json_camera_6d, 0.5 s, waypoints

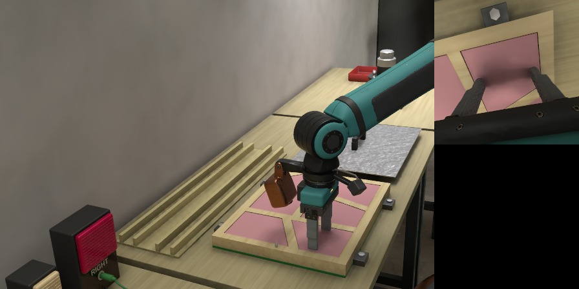R 218 190 1171, 6 93 36, -47 34 -81, 76. Base. Camera 646, -6 -93 -36
{"arm": {"position": [0.218, 0.190, 1.171], "rotation": [0.879, 0.119, -0.463, -0.474, 0.340, -0.812], "gripper": 0.076}, "base": [0.000, 0.000, 0.000]}

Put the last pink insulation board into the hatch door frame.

{"arm": {"position": [0.223, 0.157, 1.181], "rotation": [0.848, 0.145, -0.509, -0.526, 0.337, -0.781], "gripper": 0.076}, "base": [0.000, 0.000, 0.000]}
